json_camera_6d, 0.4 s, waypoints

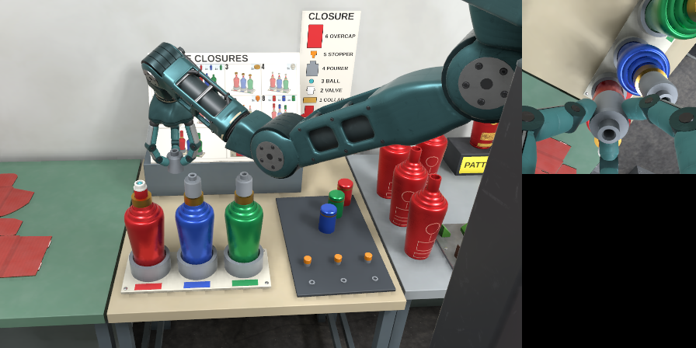R -185 -37 1074, -3 84 54, 10 54 -84, 27, tips 0 -21 151, 19 11 151, -19 11 151. Base. Camera 839, 2 -84 -54
{"arm": {"position": [-0.185, -0.037, 1.074], "rotation": [0.995, -0.032, 0.097, 0.099, 0.539, -0.836], "gripper": 0.027, "thumb": [0.000, -0.021, 0.151], "index": [0.019, 0.011, 0.151], "middle": [-0.019, 0.011, 0.151]}, "base": [0.000, 0.000, 0.000]}

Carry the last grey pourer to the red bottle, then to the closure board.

{"arm": {"position": [-0.100, -0.023, 1.122], "rotation": [0.997, -0.027, 0.076, 0.079, 0.535, -0.841], "gripper": 0.026, "thumb": [0.000, 0.013, 0.129], "index": [-0.023, -0.013, 0.115], "middle": [0.022, -0.013, 0.115]}, "base": [0.000, 0.000, 0.000]}
